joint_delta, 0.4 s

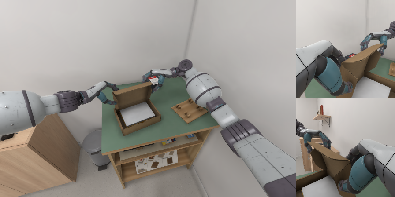R joints 58 23 -33 67 102 -74 -35, 772 -40 1058, -28 58 -77, 51 77 39, 45, tips 20 25 153, 30 90 154, 6 91 154. L joints 86 64 -99 112 11 -13 102, 688 155 1060, 23 -60 -77, -90 16 -40, 45, tips 20 -25 153, 30 -90 154, 6 -90 155. Torso joints 560. Base. Head -3 42. Camera 124 -4 1547, 74 -4 -67, -5 -100 0

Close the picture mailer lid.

R431531511558507517485498t502502500i500499500m500500500 L359502593531385467548498t503498501i499500500m500499500 B500500500
